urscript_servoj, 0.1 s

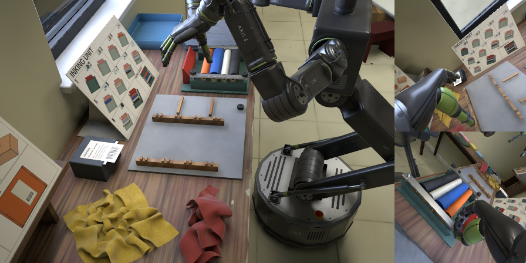R joints 89 11 -72 40 113 -98 -84, 562 -60 97, 1 0 -100, -47 88 0, 17, tips 15 29 124, 24 61 125, 7 62 125, -10 43 56, -22 42 51. L joints 127 75 -76 97 83 -107 31, 401 447 329, 1 0 -100, -97 -25 -1, 96, tips 15 12 123, 21 -106 124, 4 -106 125, -13 -107 122, -28 -104 102. Torso joints 285. Base. Camera 54 1219 829, 29 -68 -67, -93 -36 -5
servoj([1.5551, 0.1951, -1.2546, 0.6983, 1.9680, -1.7183, -1.4702]) # right
rq_move(209) # right
set_thumb([0.015, 0.029, 0.124]) # right
set_index([0.024, 0.061, 0.125]) # right
set_middle([0.007, 0.062, 0.125]) # right
set_ring([-0.010, 0.043, 0.056]) # right
set_little([-0.022, 0.042, 0.051]) # right
servoj([2.2097, 1.3117, -1.3263, 1.6943, 1.4506, -1.8693, 0.5474]) # left
rq_move(0) # left
set_thumb([0.015, 0.012, 0.123]) # left
set_index([0.021, -0.106, 0.124]) # left
set_middle([0.004, -0.106, 0.125]) # left
set_ring([-0.013, -0.107, 0.122]) # left
set_little([-0.028, -0.104, 0.102]) # left
set_torso([0.285])
set_base([0.000, 0.000, 0.0000])

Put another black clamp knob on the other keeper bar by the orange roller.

servoj([1.5472, 0.2120, -1.2519, 0.7315, 1.9646, -1.6923, -1.4283]) # right
rq_move(249) # right
set_thumb([0.017, 0.045, 0.120]) # right
set_index([0.022, 0.053, 0.122]) # right
set_middle([0.006, 0.055, 0.122]) # right
set_ring([-0.011, 0.043, 0.056]) # right
set_base([0.000, 0.000, -0.0003])
